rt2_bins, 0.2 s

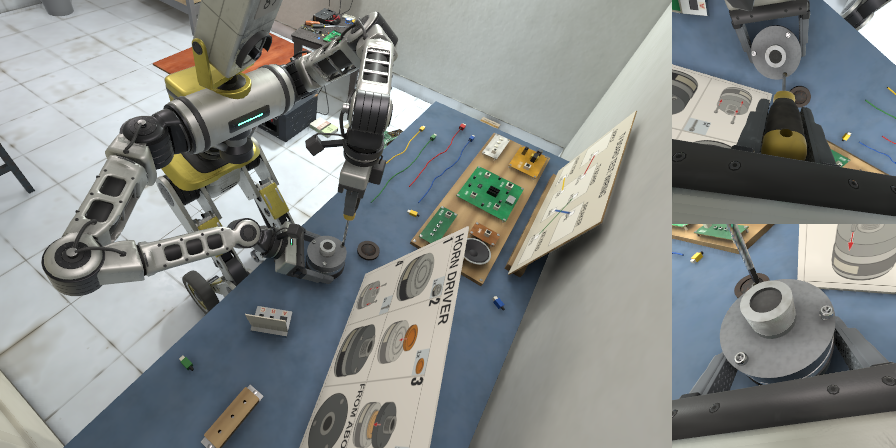R 440 -51 804, 57 65 -50, 75 -66 0, 92. L 457 -16 996, 0 0 -100, -47 88 0, 32. Base. Camera 749 -440 1538, -39 51 -77, 71 69 10

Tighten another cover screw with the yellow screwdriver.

0 128 128 128 128 128 128 51 128 129 128 128 128 216 214 128 128 128
